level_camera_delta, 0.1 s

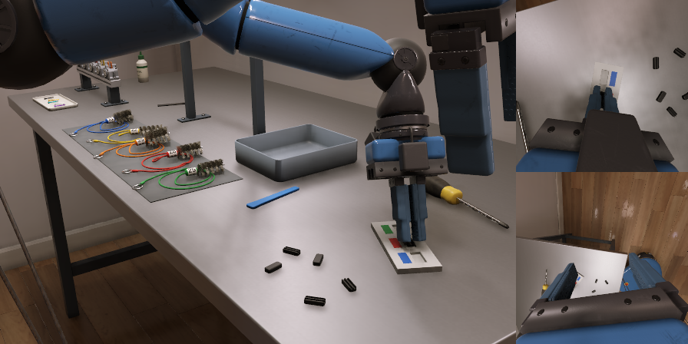R 169 119 398, 17 98 1, -65 12 -75, 94. L 188 341 683, 2 91 -41, -100 0 -6, 9. Camera 368, -1 34 94, 100 4 0

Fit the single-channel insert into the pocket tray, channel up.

R500500500 L500502500500500500497
